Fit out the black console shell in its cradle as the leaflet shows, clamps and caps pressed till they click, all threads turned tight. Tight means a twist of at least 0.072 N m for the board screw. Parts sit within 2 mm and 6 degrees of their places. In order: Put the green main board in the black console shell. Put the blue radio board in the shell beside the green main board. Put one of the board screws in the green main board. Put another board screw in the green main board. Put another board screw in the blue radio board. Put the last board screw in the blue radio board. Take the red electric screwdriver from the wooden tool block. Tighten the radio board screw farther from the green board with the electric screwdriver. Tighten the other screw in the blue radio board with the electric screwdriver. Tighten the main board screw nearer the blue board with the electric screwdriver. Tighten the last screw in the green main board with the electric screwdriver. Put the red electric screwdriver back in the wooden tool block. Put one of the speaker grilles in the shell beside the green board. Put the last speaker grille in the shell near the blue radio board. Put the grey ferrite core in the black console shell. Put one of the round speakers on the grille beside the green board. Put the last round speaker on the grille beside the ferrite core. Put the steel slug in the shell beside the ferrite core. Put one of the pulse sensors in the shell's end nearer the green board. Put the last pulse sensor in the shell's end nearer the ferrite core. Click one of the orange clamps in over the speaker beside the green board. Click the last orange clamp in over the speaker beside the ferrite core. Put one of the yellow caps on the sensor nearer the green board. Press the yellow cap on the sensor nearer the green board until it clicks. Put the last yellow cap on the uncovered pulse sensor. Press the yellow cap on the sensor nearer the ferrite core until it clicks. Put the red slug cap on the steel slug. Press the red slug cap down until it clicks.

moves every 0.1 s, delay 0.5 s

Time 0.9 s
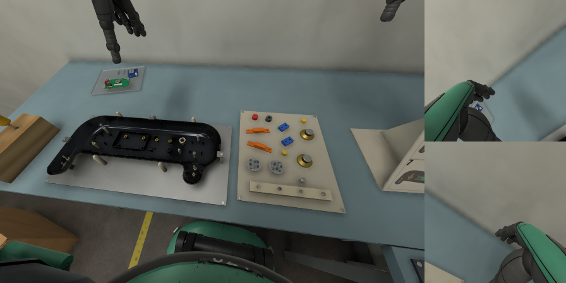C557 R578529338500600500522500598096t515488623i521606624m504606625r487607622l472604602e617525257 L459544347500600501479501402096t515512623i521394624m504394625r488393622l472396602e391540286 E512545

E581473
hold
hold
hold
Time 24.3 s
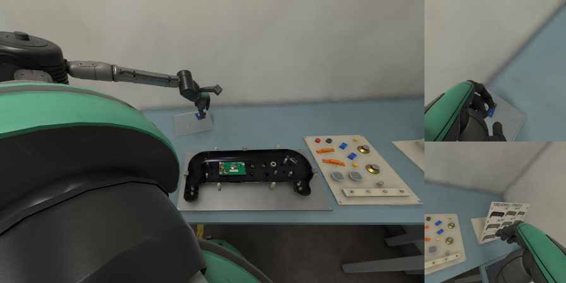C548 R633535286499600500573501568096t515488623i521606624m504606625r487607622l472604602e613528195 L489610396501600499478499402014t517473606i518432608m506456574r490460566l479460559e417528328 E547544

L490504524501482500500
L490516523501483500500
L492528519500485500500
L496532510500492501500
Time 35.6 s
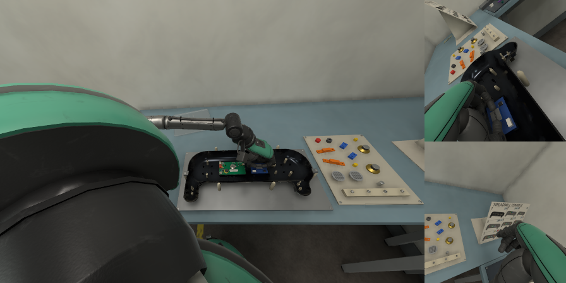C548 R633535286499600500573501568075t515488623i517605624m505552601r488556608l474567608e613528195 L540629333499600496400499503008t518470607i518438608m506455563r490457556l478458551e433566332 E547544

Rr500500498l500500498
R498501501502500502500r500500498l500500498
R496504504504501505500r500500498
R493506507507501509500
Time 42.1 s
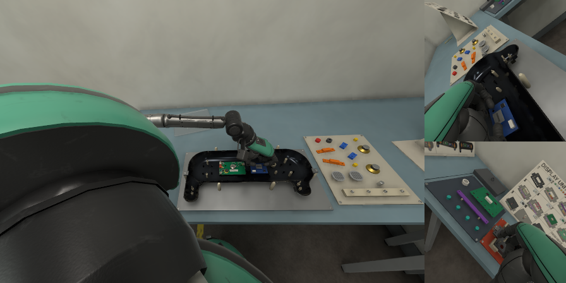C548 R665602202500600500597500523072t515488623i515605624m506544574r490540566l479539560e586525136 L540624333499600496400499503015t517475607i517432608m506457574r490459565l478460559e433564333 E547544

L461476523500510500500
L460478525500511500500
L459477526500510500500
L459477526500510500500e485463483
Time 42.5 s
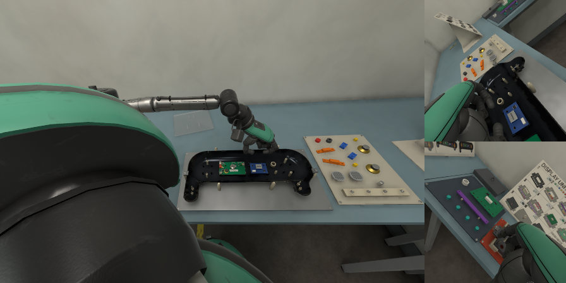C548 R665602202500600500597500523072t515488623i515605624m506544574r490540566l479539560e586525136 L533607337499600497400499509015t517475607i517432608m506457574r490459566l479461560e426551334 E547544

L459478526500510499500
L459478525500511499500
L459479525500511500500
L459479525500510501500
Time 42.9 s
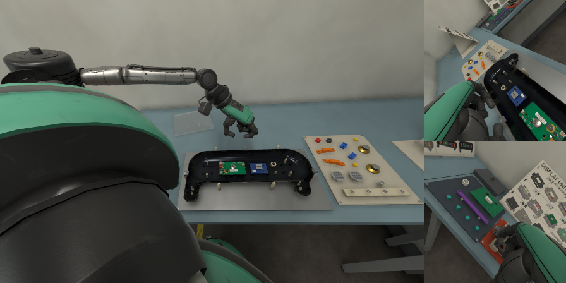C548 R665602202500600500597500523072t515488623i515605624m506544574r490540566l479539560e586525136 L518598345499600498402499522015t517475607i517432608m506457574r490459566l479461559e419534330 E547544

L459479525500510501500
L460479524500510500500
L468483519500508500500
L477489514500506501500
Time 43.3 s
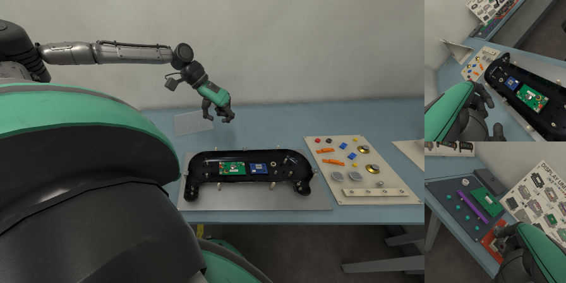C548 R665602202500600500597500523072t515488623i515605624m506544574r490540566l479539560e586525137 L499587358500600499408500539015t517475607i517432608m506457574r490459566l479461559e413519322 E547544

L488495508500503501500
hold
L500500500
hold
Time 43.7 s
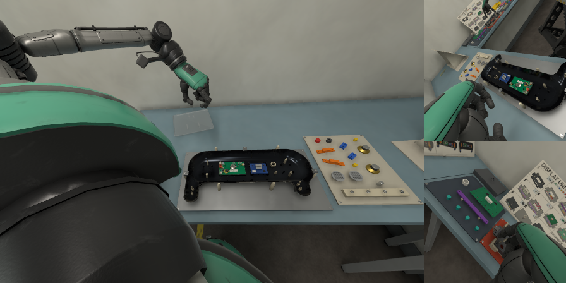C548 R665602202500600500597500523072t515488623i515605624m506544574r490540566l479539560e586525137 L484579366501600500413501550015t517475607i517432608m506457574r490459566l479461559e411518320 E547544

hold
hold
hold
L500501500
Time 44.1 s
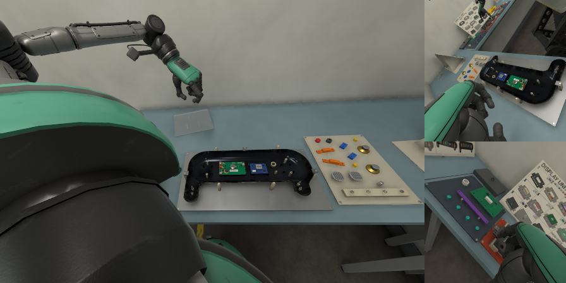C548 R665602202500600500597500523072t515488623i515605624m506544574r490540566l479539560e586525136 L480577369500600500415500553015t517475607i517432608m506457574r490459566l479461559e411518320 E547544

hold
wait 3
B499501505
B496502514
B493503526
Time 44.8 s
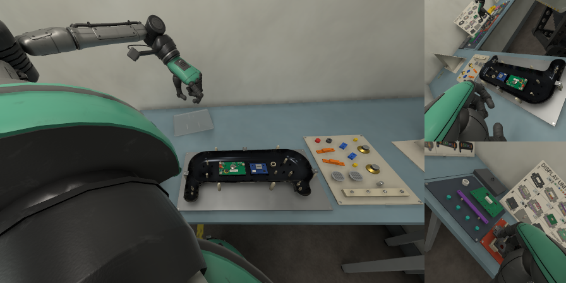C548 R665602202500600500597500523072t515488623i515605624m506544574r490540566l479539560e586525136 L480577369500600500415500553015t517475607i517432608m506457574r490459566l479461559e411518320 E547544

B490503537
B487504547
B484505556
B482506564
B481507570
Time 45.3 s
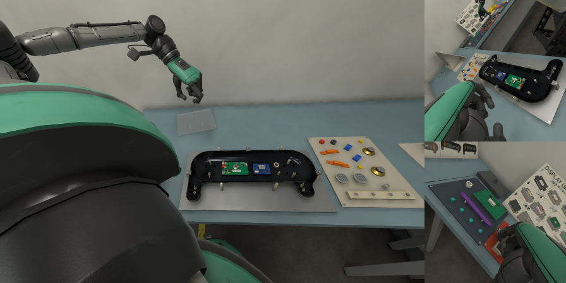C548 R664602202500600500597500523072t515488623i515605624m506544574r490540566l479539560e585525136 L480577369499600500415500553015t517475607i517432608m506457574r490459566l479461559e412518321 E547544

B480507574
B478507577
B478507578
B479507577
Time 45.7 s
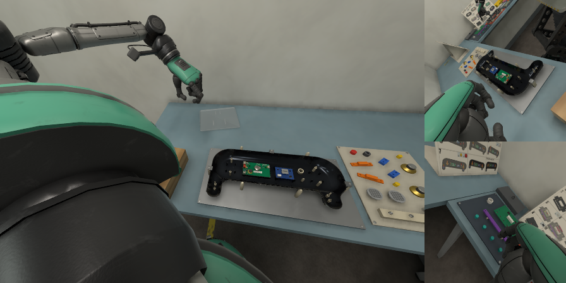C548 R665602202500600500597500523072t515488623i515605624m506544574r490540566l479539560e585525135 L480577369500600500415500553015t517475607i517432608m506457574r490459566l479461559e414518323 E547544

B479506574
B480506570
B482506564
B485506557
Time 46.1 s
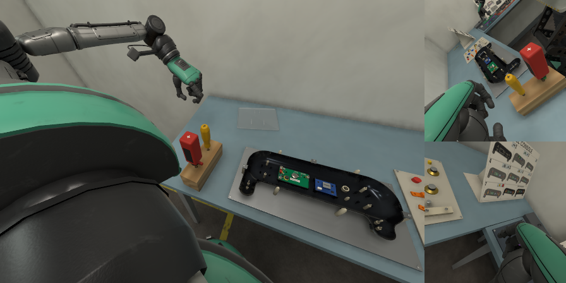C548 R665602202500600500597500523072t515488623i515605624m506544574r490540566l479539560e585525134 L480577369500600500415500553015t517475607i517432608m506457574r490459566l479461559e415518323 E547544

B487505548
B490504538
B492503527
B496501516
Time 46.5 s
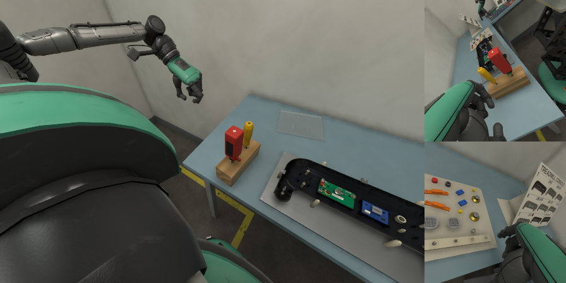C548 R665602202500600500597500523072t515488623i515605624m506544574r490540566l479539560e585525135 L480577369500600500415500553015t517475607i517432608m506457574r490459566l479461559e415518323 E547544

hold
hold
hold
hold
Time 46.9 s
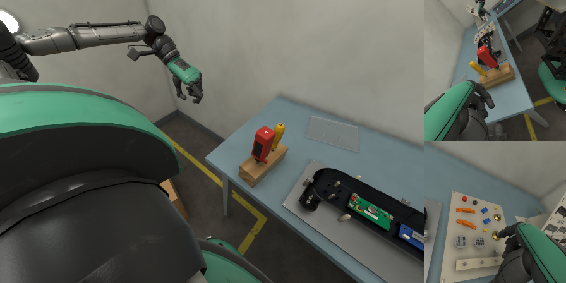C548 R665602202500600500597500523072t515488623i515605624m506544574r490540566l479539560e586525136 L480577369500600500415500553015t517475607i517432608m506457574r490459566l479461559e413518321 E547544

hold
hold
hold
hold
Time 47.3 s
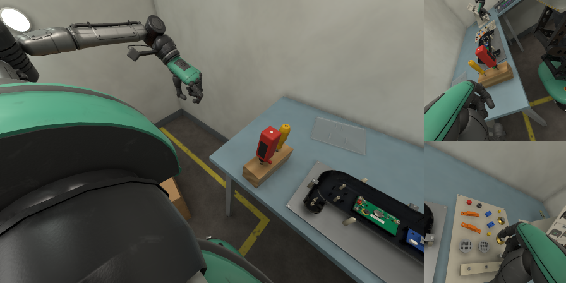C548 R665602202500600500597500523072t515488623i515605624m506544574r490540566l479539560e586525136 L480577369500600500415500553015t517475607i517432608m506457574r490459566l479461559e411518320 E547544

hold
hold
E499500
E487500
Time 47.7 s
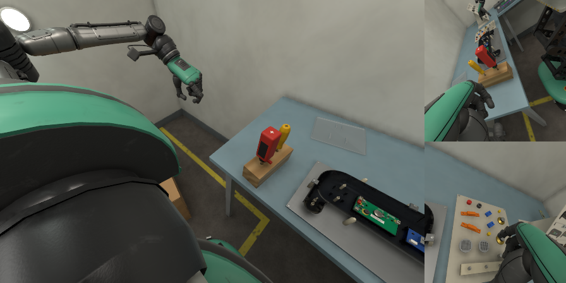C548 R665602202500600500597500523072t515488623i515605624m506544574r490540566l479539560e587525137 L480577369500600500415500553015t517475607i517432608m506457574r490459566l479461559e411518320 E547544

E462501
E429503
E397504
E373505
E360506
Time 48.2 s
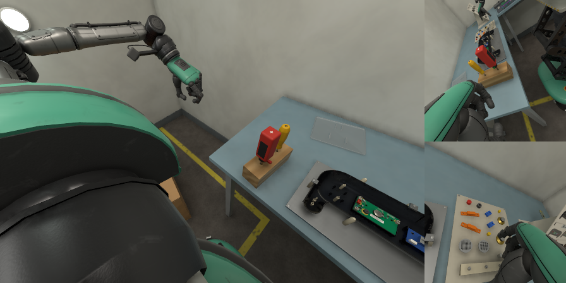C548 R665602202500600500597500523072t515488623i515605624m506544574r490540566l479539560e587525137 L479577369500600500415500553015t517475607i517432608m506457574r490459566l479461559e411518320 E546544

E360506
E374505
E400504
E435502
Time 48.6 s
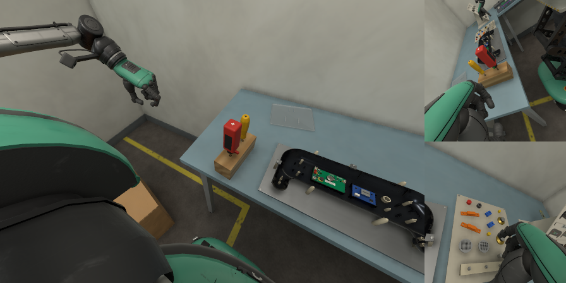C549 R667601254500600500585500552072t515488623i515605624m506544574r490540566l479539560e613525167 L439576355500600500403500524015t517475607i517432608m506457574r490459566l479461559e389518287 E528545

hold
hold
hold
hold
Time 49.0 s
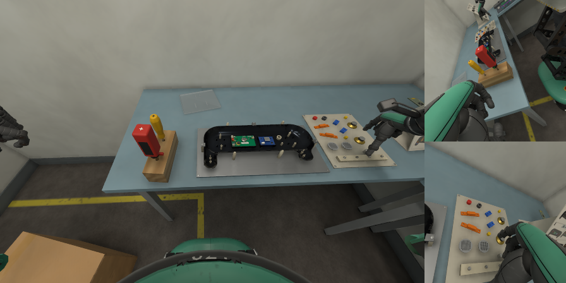C552 R623601347500600500538500593072t515488623i515605624m506544574r490540566l479539560e631524245 L379576293500600500408500462015t517475607i517432608m506457574r490459566l479461559e379517209 E492547

hold
hold
hold
hold
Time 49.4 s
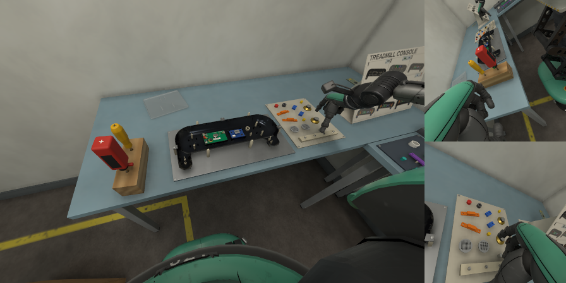C552 R609601360500600500527500596072t515488623i515605624m506544574r490540566l479539560e629524260 L373576279500600500413500451015t517475607i517432608m506457574r490459566l479461559e383517195 E485547

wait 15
R500503500t500502501i500494502
R500507500t500507502i500487502
R500509500t500512501i500484498
R501509500t500513501i500488496
R501508500t500510500i500491489
R500508500i501489484
R500509500t500502497i501489487
R501509500t500506492i501490493
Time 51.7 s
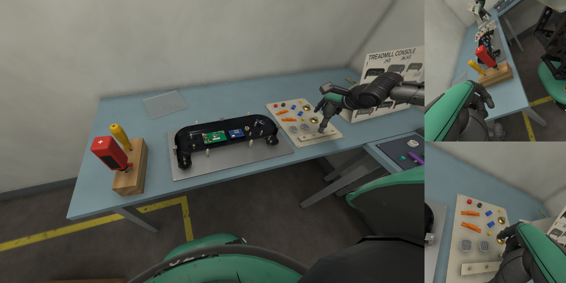C552 R609602360500600500527500596067t515490624i515600625m506544574r490540566l479539560e628524261 L373576279500600500413500451015t517475607i517432608m506457574r490459566l479461559e383517195 E485547

R501510499t501511484i501490499
R500511499t500511484i501489500
R500511500t501509489i501495500
R500511500t501509495i501496499
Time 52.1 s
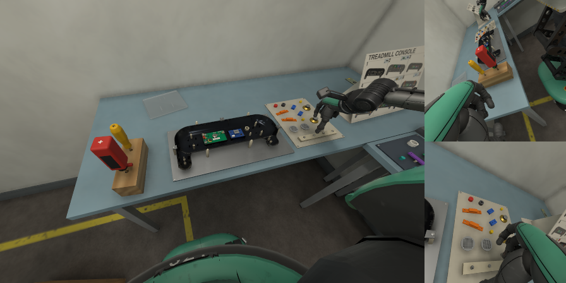C552 R609606360500600500527500596044t515504625i515582615m506544574r490540566l479539560e628525262 L373576279500600500413500451015t517475607i517432608m506457574r490459566l479461559e383517195 E485547

R500512500t501511499i500498500
R500512500t501511500
R500511500t500502499i501493498m500500499r500501499l500501499
R500511500t500498500i500499500m500500501r500501500
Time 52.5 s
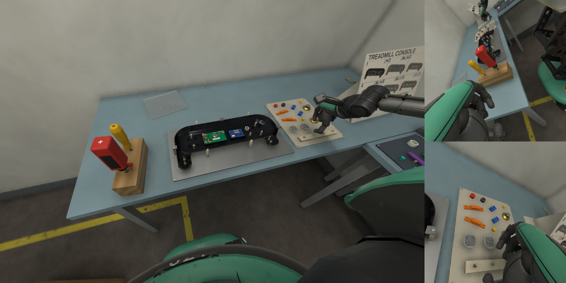C552 R609611360500600500527500596024t516516609i517567608m506543574r490540566l479539560e628527263 L373576279500600500413500451015t517475607i517432608m506457574r490459566l479461559e383517195 E485547

R500509500t500501500m500500501
R500507500m500500501l500500501
R500505500t500503499i500499499
R500505500t501502500i500501500
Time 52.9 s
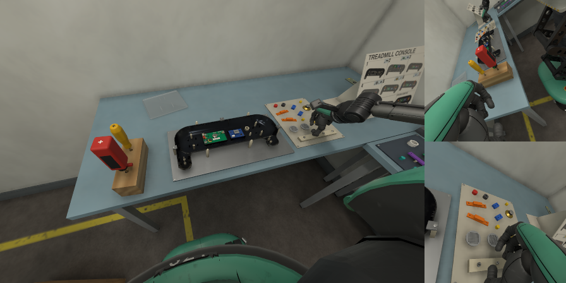C552 R609616360500600500527500596011t517528607i517565608m506543574r490540566l479539560e628529265 L373576278500600500413500451015t517475607i517432608m506457574r490459566l479461559e383517195 E485547

R500505500
R500506500
R500505500
R500505500
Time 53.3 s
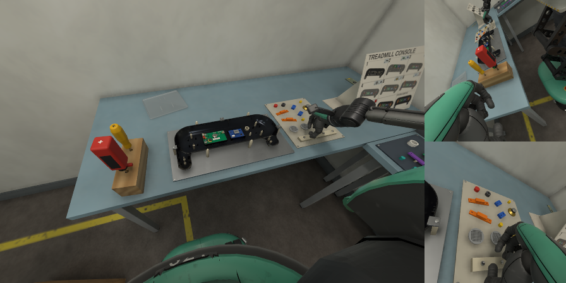C552 R609620360500600500526500596010t517528607i518564608m506543575r490541566l478540559e628531266 L373576278500600500413500451015t517475607i517432608m506457574r490459566l479461559e383517195 E485547

hold
hold
hold
R499505499500500499500
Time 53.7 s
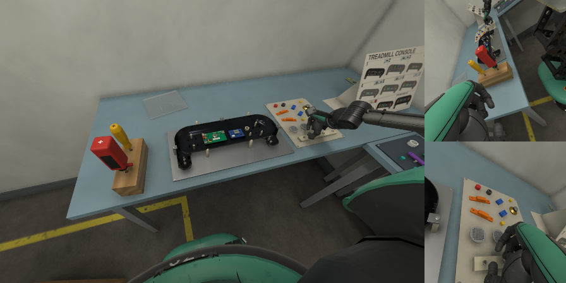C552 R609622360500600500527500596009t518530607i518564608m506543575r490541566l478539560e628532267 L373576279500600500413500451015t517475607i517432608m506457574r490459566l479461559e383517195 E485547

R499511498
R499513498
R500510499
R500506500
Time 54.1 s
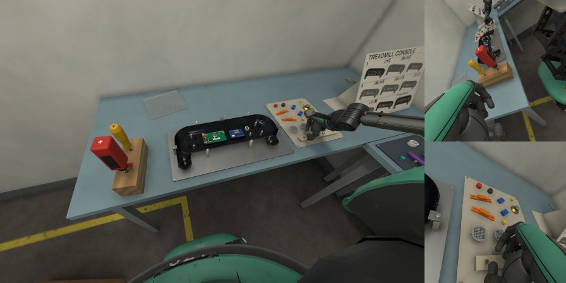C552 R609624360500600500526500596009t518530607i518564608m506543575r490541566l478539560e628532267 L373576278500600500413500451015t517475607i517432608m506457574r490459566l479461559e383517195 E485547

hold
hold
hold
Rt500505499i501495500
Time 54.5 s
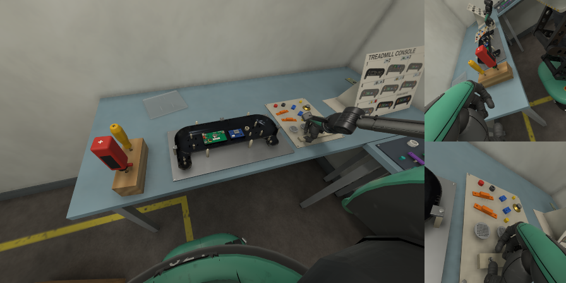C552 R609627360501600500526500596009t518530607i518564608m506543575r490541566l478539560e627534268 L373576278500600500413500451015t517475607i517432608m506457574r490459566l479461559e383517195 E485547

hold
Ri500495500
Ri500495500
Ri500495500
Rt500501501i501495500
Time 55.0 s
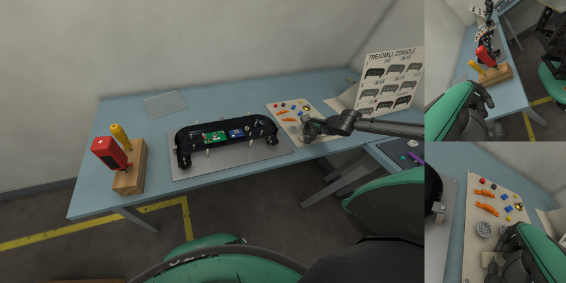C552 R609629360501600500526500596009t518530607i518564608m506543575r490541566l478539560e627535269 L373576279500600500413500451015t517475607i517432608m506457574r490459566l479461559e383517195 E485547

Rt500502500i501495499
Rt500503500i501495499
Rt500501499i500498499l501500499
Rt500503498i500497498m500500497r500500497l501500498
